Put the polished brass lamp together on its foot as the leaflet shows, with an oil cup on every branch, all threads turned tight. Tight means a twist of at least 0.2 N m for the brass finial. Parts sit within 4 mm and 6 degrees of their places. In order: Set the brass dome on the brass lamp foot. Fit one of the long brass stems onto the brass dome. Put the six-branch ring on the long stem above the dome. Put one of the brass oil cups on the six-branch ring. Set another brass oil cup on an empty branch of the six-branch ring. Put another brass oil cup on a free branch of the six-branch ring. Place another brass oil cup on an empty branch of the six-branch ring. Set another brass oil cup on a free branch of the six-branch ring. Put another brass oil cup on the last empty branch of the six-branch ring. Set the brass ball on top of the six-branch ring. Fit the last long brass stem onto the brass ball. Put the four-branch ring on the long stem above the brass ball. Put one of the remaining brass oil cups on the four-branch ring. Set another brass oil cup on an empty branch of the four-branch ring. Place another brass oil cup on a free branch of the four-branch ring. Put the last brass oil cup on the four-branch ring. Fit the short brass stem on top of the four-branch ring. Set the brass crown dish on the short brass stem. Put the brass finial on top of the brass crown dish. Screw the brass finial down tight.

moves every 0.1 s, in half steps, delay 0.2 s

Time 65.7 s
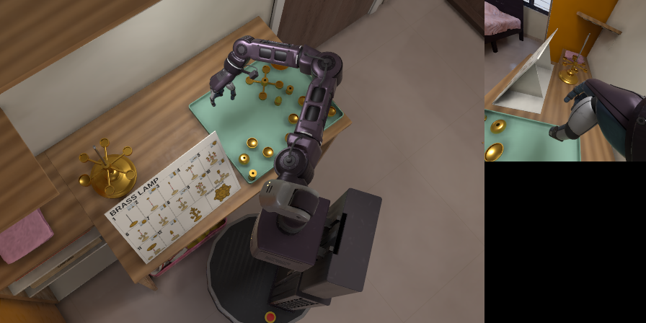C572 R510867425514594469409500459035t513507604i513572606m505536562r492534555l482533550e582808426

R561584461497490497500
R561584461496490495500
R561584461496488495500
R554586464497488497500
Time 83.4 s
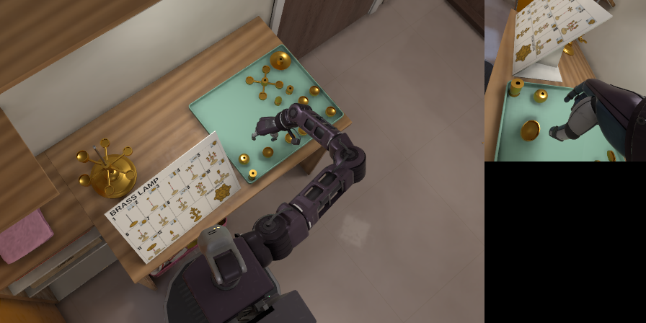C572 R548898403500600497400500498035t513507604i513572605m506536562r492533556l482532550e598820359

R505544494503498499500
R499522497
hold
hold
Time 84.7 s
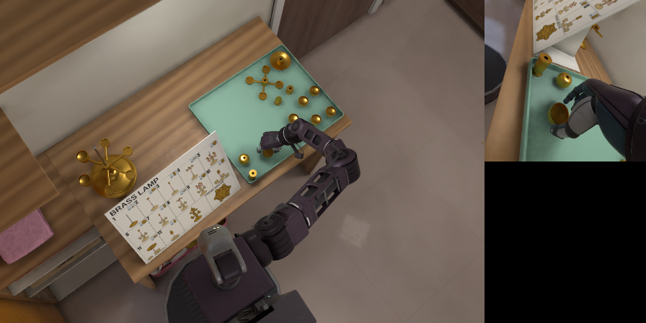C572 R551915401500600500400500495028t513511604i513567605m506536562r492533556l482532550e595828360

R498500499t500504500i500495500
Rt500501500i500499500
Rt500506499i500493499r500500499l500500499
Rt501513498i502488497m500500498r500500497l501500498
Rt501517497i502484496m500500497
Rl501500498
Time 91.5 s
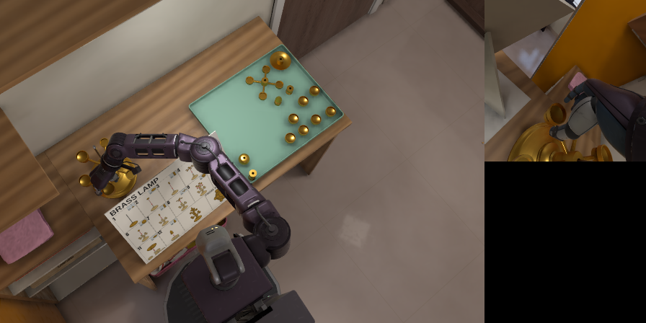C572 R420883356500600500428500431034t512507604i512571605m506537562r492534555l482532550e500829368

R583482563500534500500e600474551
R589482566500536500500
R589482566498536499500
R587484565498538499500
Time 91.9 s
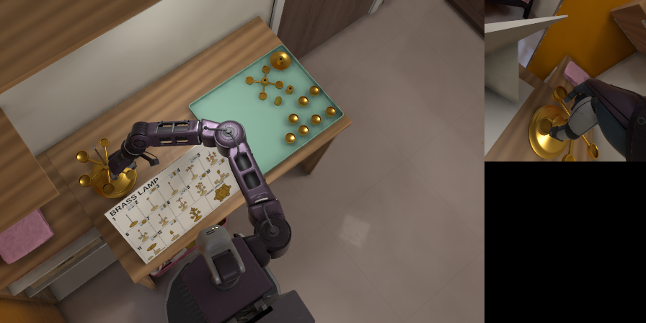C572 R436878370499600501414500450035t512507604i512571605m506537562r492534555l482532550e520823379

R586484567500538500500e599476515
R586482567500536500500e593472508
R586482567501536498500
R586482567501536498500
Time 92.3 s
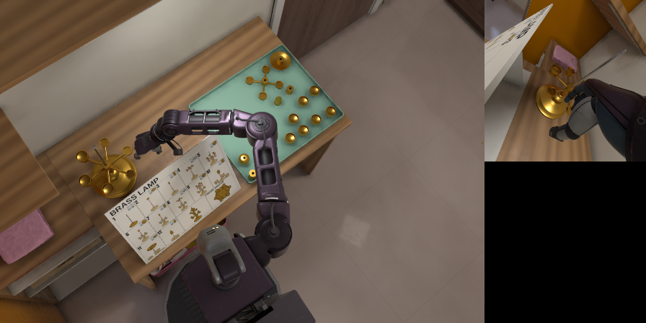C572 R452875382499600500404499472035t512507604i512571605m506537562r492534555l482532550e536820382

R587484565498536499500
R586482567500538500500
R586482567501538498500
R586482567501538498500e566484482
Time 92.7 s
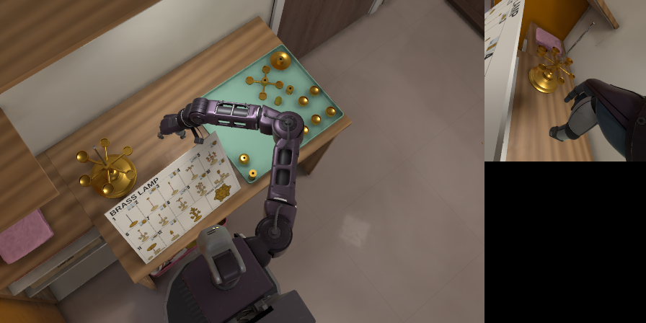C572 R470872397499600500400499498035t512507604i512571605m506537562r492534555l482532550e554816382

R587484565500536500500e559482481
R587486565500536500500e557492478
R588488563500538500500e552496478
R590494558501538498500e548494478
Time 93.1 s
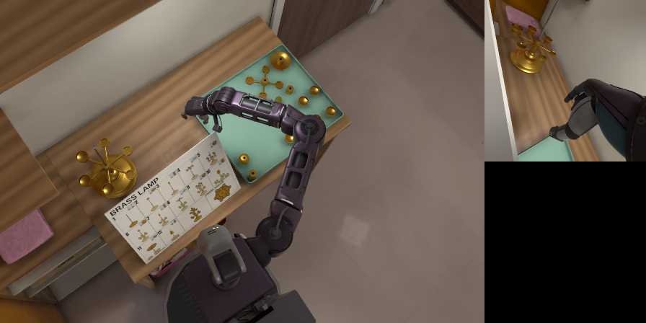C572 R491868414499600500404499528035t512507604i512571605m506537562r492534555l482532550e571813377

R593502552501538498500
R592510543500538500500
R593520537500538500500
R597528530501538498500
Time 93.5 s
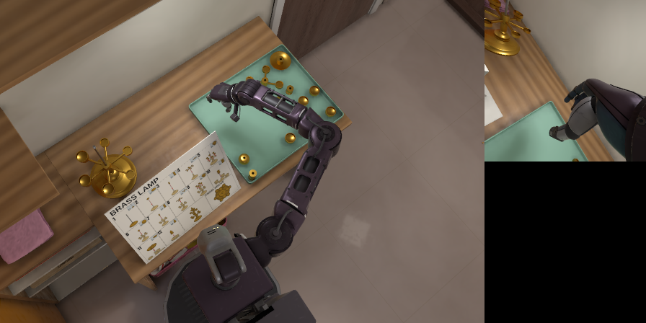C572 R510869426499600500416500554035t512507604i512571605m506537562r492534555l482532550e581813373

R595536522501538498500
R597544514501538498500
R597550510500538500500
R596552507500538500500
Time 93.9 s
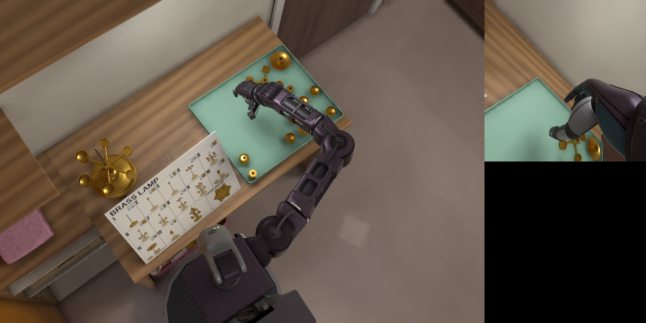C572 R528875431500600500431500573035t512507604i512571605m506537562r492534555l482532550e588814368

R597556505500538500500
R595556505501538498500
R597556505501538498500
R594554506501536498500
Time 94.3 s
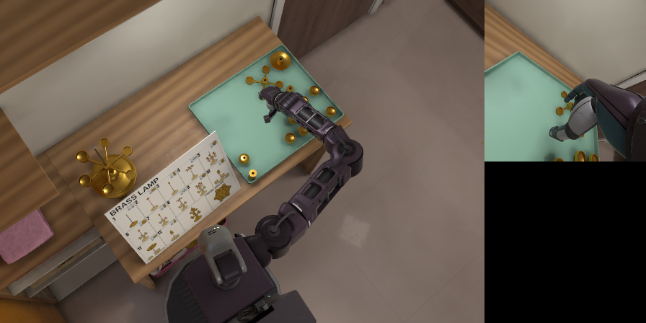C572 R549886433499600500454500589035t512507604i512571605m506537562r492534555l482532550e595816363

R592558506500536500500
R582562505500532500500
R566562504503526499500
R539556503503516499500e479516517
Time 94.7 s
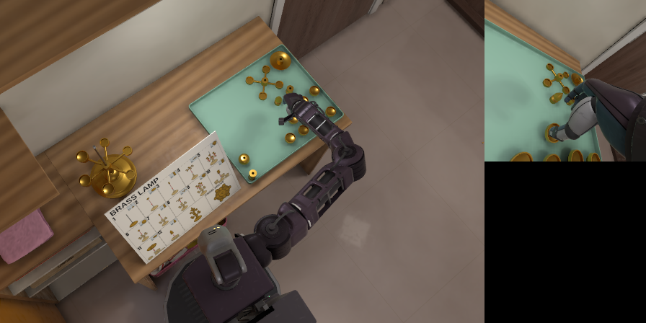C572 R569899435499600499479500598035t512507604i512571605m506537562r492534555l482532550e597818360

R514544498e479514517
R500522500e487512509
hold
hold
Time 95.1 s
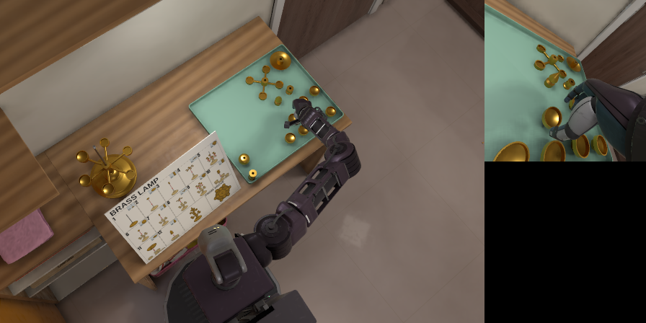C572 R576910436499600500488500599035t512507604i512571605m506537562r492534555l482532550e593822363

R497498496
hold
hold
hold
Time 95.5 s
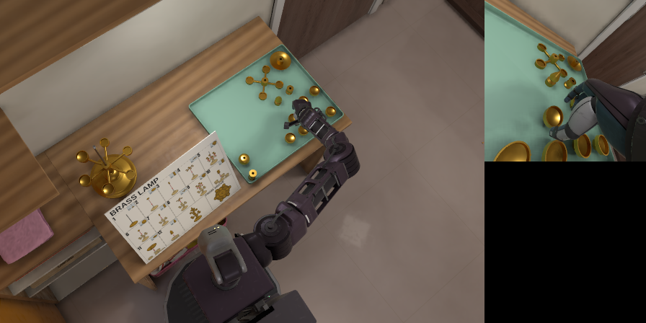C572 R576910436499600500488500599035t512507604i512571605m506537562r492534555l482532550e593823363

hold
hold
R496498498
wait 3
R497514496
R495526496t500505500i500495500
R495530496
R499522497t500505500i500495500
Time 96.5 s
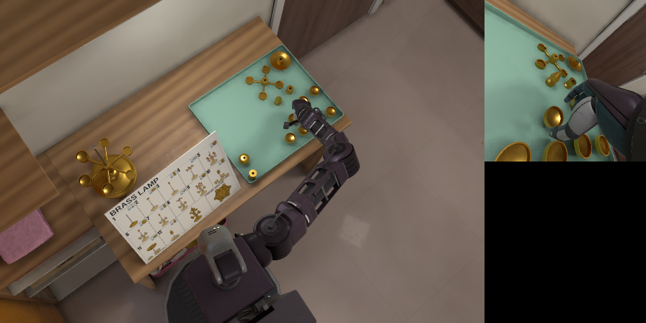C572 R576911436499600500488499599035t512507604i512571605m506537562r492534555l482532550e592823364

R497512496t500504500i500495500
Rt500504500i500495500
Rt500504500i500495500
Rt500504500i500495500
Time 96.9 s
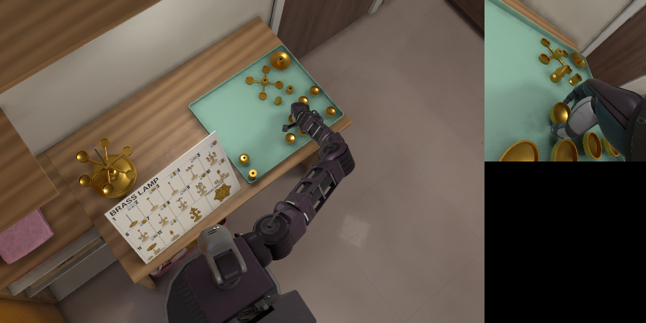C572 R575916435499600500488500599027t512512604i512566605m506537562r492534555l482532550e590826365

Rt500502500i500497500
Rt501508499i501491498m500500499r500500499l500501499
Rt501515497i502485496m500500497r500500497l500500498
Rt501517497i502484496
Rt501518496i502484496m500500497l501500498
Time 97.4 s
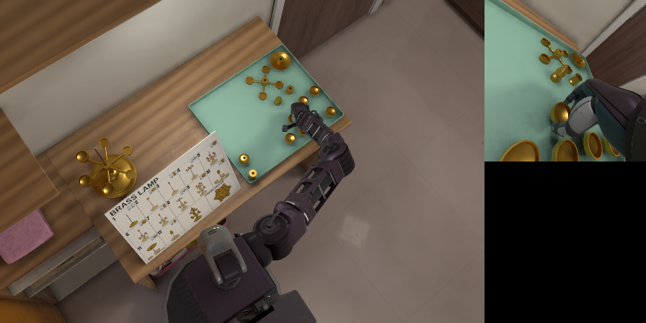C572 R575916435500600500488500599022t512514605i512561605m506537562r492534555l482533550e590826365

R499486497m500500497r500500498l501500498
R499464497r500500498
R486442496500498500500m500500497r500500498l500500498
R465430495500494500500
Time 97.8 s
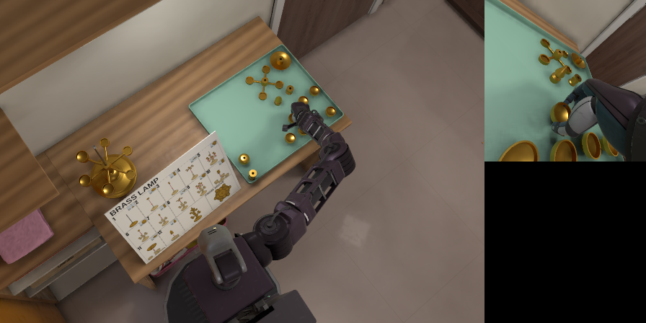C572 R576913436500600500488500599021t512515604i512561605m506537557r492534551l483533547e592824364

R440430492498490499500i502483496m500500498r499500498l500500498
R416440492498484499500m500500498r499500498
R400450491500482500500
R396452491500482500500
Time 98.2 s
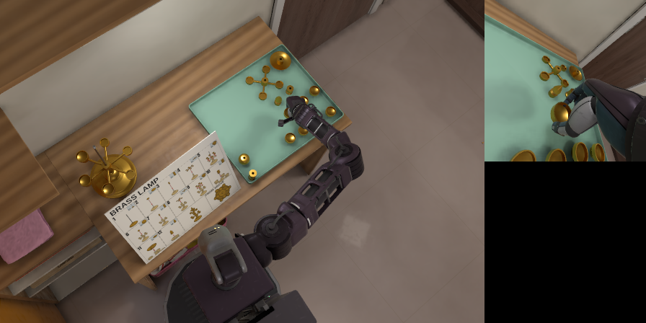C572 R567901435500600500483500599021t512515604i512561605m506537555r492533550l482533545e595820362

R396450491500480500500m500501499r500501499l500501499
R399450490500480500500
R399452490500480500500e473490525
R396452491499480502500e463488531
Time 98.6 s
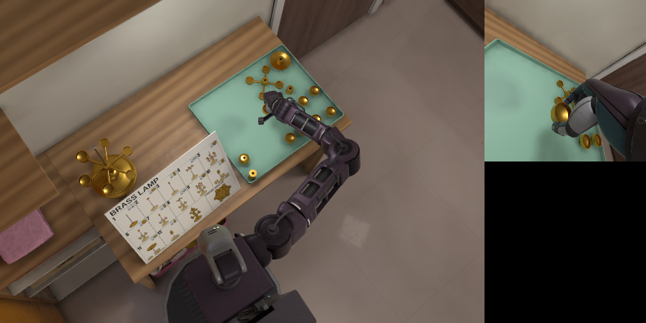C572 R543889433500600500468500595021t512516604i512561605m506538553r492534548l482534544e592818365

R395456489499482502500
R395460484500482500500
R394464481500480500500
R394468481500480500500
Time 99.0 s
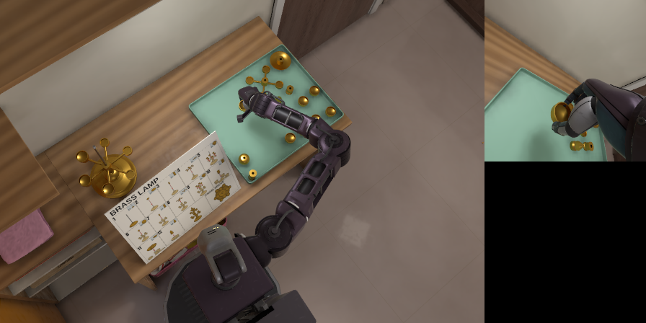C572 R524881431500600500457500590021t512516604i512561605m506538553r492534548l482534544e586816369

R392474476500480500500
R393480474500480500500e437494530
R393486470500480500500e431494530
R394490468500482500500e428496526
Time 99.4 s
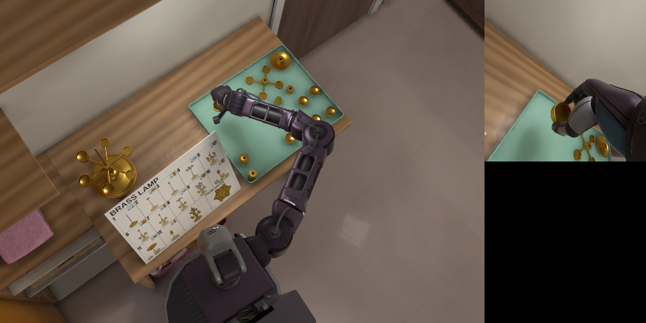C572 R502876426500600500444500583021t512516604i512561605m506538553r492534548l482534544e575816376

R393496465500482500500
R393498465501482503500
R393500464501480503500
R395498464500480500500
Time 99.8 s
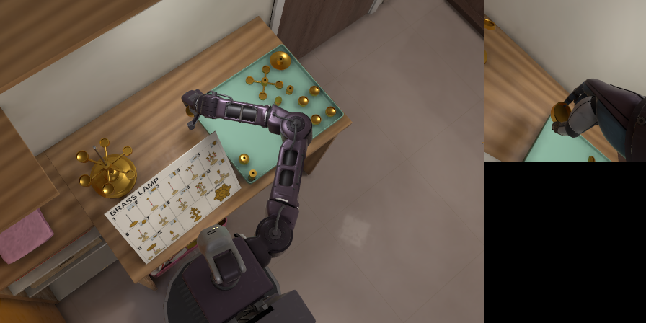C572 R479874419500600500433500574021t512516604i512561605m506538553r492534548l482534544e560815381

R393498464500482500500
R393500464502482501500e407502501
R393500464502482501500
R393498464502480501500
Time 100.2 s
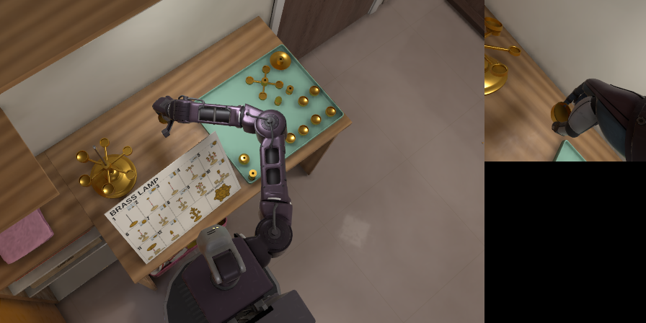C572 R457875412500600499424500565021t512516604i512561605m506538553r492534548l482534544e542817383

R393500464500480500500
R395498464502482501500
R393498464501482503500
R393500464501482503500
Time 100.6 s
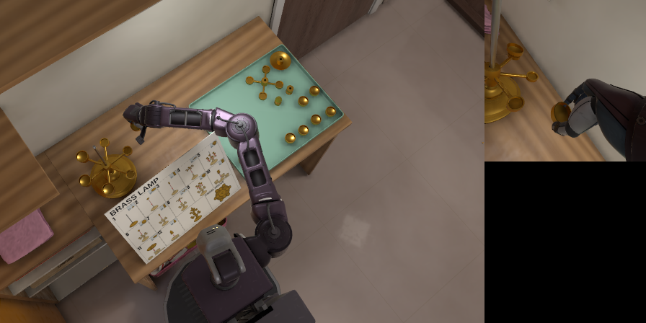C572 R435875405500600500415501553021t512516604i512561605m506538553r492534548l482534544e522818380

R404506469502484501500
R424520473502486501500
R449532481502490501500
R476540491
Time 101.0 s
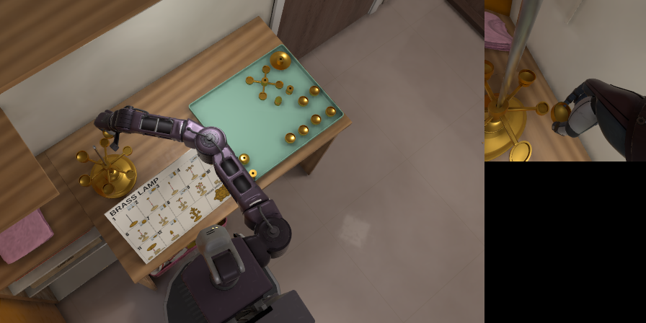C572 R413877397500600499409500541021t512516604i512561605m506538553r492534548l482534544e497823367

R495534497
hold
R500502500
hold
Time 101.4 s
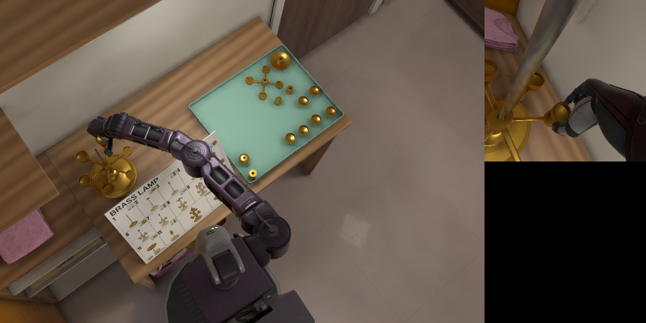C572 R409884396500600500408500539021t512516604i512561605m506538553r492534548l482534544e492827362

hold
hold
Rt500517497i503483496r500501499l500501499
hold
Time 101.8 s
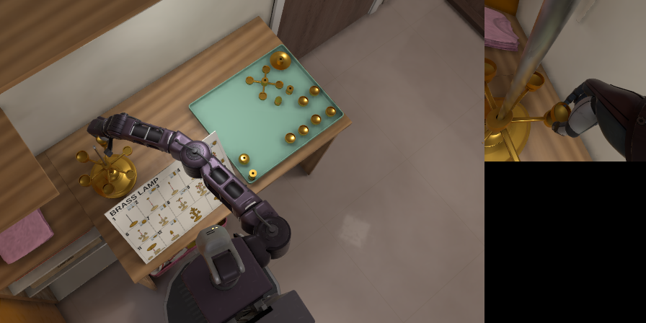C572 R409884396500600500408500539021t512516604i512561605m506538553r492534548l482534544e491827362

R503498499
hold
hold
hold
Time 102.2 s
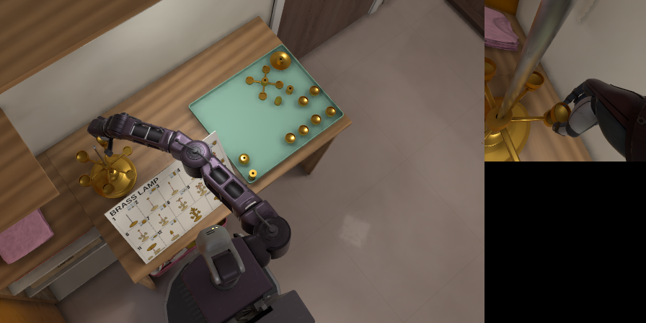C572 R410884396500600500408500539021t511515604i513561605m506538553r492535547l482535543e492827362

R501502494
R502506492t503517496r500501500
R501510494
R502512496
R499512497
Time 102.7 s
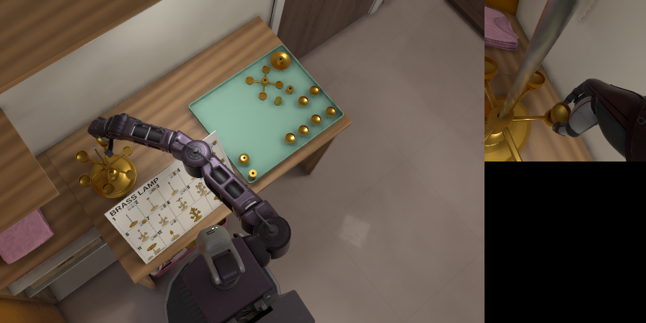C572 R410884396500600500408500540021t511515604i513561605m506538553r492535547l482535543e492828362

R499512497t501513498i501487497
R499508497t500504499i500496499
R501506498t500499500i500501500
Rt500497500i501503500
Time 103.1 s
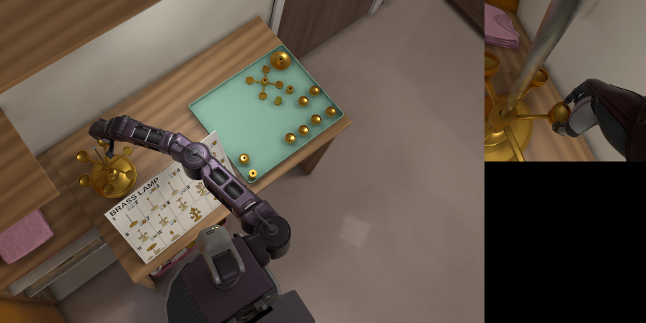C572 R410887396500600500408500540021t512516604i513561605m506538553r492536547l482535543e491829361

Rt500495500i501505500
Rt500492500i500509500m500499504r500500501l500500502
Rt501495500i500507500m500500505r500498505l500499503
Rt501498500i500504500m500500505r500499504l500498505
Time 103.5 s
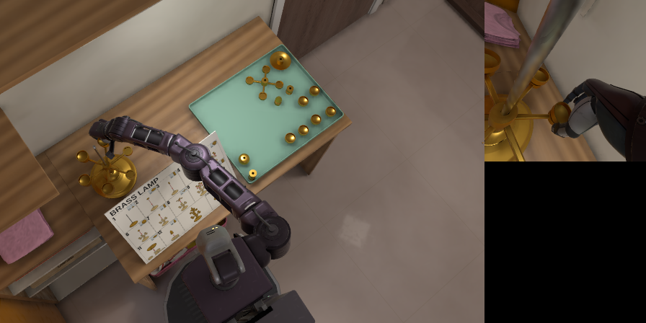C572 R410888396500600500408500539028t511511604i513565605m506538553r492536547l482535543e491830360

R501488498m500500505l500499503
R504468500i500499500r500500502l500500503e511474518
R521460507t500499500i499501500m500499503e533468538
R546468519500498500500r500500502
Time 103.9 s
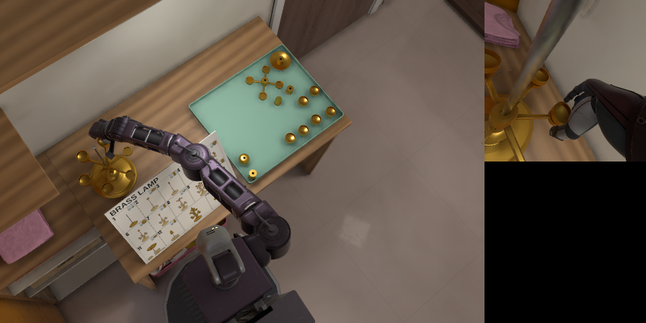C572 R410888396500600500408500540034t512508604i513571605m506537559r492535551l482533547e491830361

R570482530498496499500r500500502l501500501
R591490542498494499500
R602494546500494500500r500500502
R606496547500494500500l500499501
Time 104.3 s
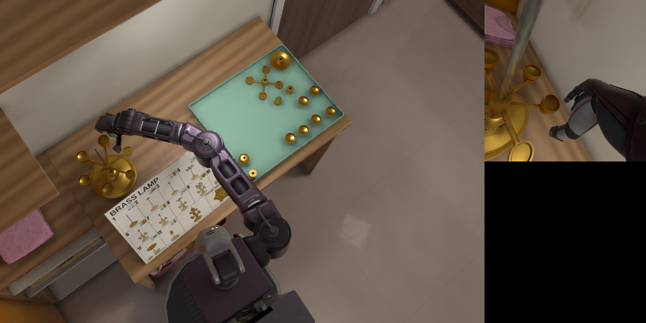C572 R418882400500600500408500538034t512507604i512572605m506536562r492534553l482533549e502825370

R606496547r500499501e591496532
R603498548498496499500e587496521
R603496548500494500500e583496517
R604496546500494500500
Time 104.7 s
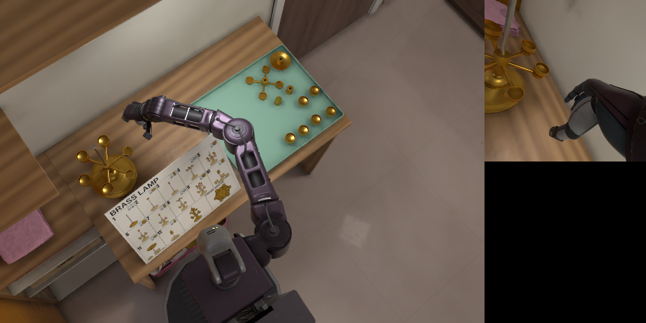C572 R442881412500600500406500535035t512507604i512572605m506536562r492534555l482533550e527824380

R604496546500494500500
R604498546498494499500
R604500542498494499500
R607500536500494500500
